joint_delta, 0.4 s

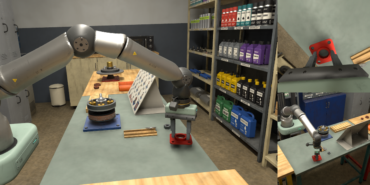R joints 3 57 12 63 -12 61 -52, 710 34 859, 0 0 -100, -87 48 0, 46. Torso joints 498. Base. Camera 474 -727 1247, 10 96 -26, 99 -11 -3

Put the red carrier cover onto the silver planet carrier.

R456379493664520458617490 B500500500
